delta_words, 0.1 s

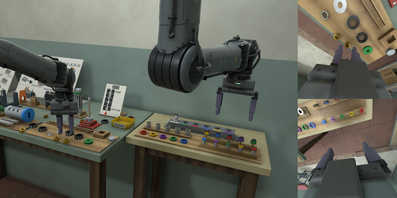R 300 251 754, 0 100 0, 90 0 -43, 94. L -302 387 853, 0 100 0, 98 0 19, 30. Base. Camera 1244, 1 27 96, 100 -5 0

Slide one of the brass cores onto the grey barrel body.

R right 0 L down 15 near 1 ccw 1 B500500500
